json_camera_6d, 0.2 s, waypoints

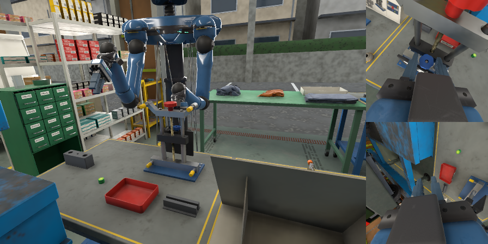R -362 -136 812, -7 88 -47, 13 48 87, 22. L -30 18 901, -3 83 -56, -100 0 7, 44. Base. Camera 1231, -4 -95 -31
{"right": {"position": [-0.362, -0.136, 0.812], "rotation": [-0.989, 0.001, 0.145, 0.128, 0.476, 0.870], "gripper": 0.022}, "left": {"position": [-0.030, 0.018, 0.901], "rotation": [-0.059, -0.557, -0.828, -0.998, 0.004, 0.068], "gripper": 0.044}, "base": [0.000, 0.000, 0.000]}

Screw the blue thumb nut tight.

{"right": {"position": [-0.363, -0.136, 0.812], "rotation": [-0.989, 0.002, 0.145, 0.128, 0.476, 0.870], "gripper": 0.022}, "left": {"position": [-0.030, 0.018, 0.900], "rotation": [0.179, -0.572, -0.800, -0.950, 0.112, -0.292], "gripper": 0.044}, "base": [0.000, 0.000, 0.000]}
